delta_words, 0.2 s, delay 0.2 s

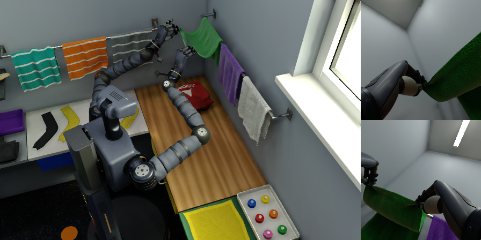R 42 1107 1549, 64 3 76, -5 -100 8, 0, tips 15 43 125, 22 52 126, 4 50 125, -12 47 121, -28 49 109. L -22 1108 1741, 83 3 56, -3 100 -2, 0, tips 16 -40 124, 22 -50 126, 5 -47 125, -12 -46 122, -28 -88 110. Base. Camera 2397, 0 73 69, 100 1 0

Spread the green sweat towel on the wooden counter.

R right 0 tipaway 0t505540476i497474487m501488493r500500500l500501500 L right 0t505462477i496523488m500512493r500499500l500499500 B500500500
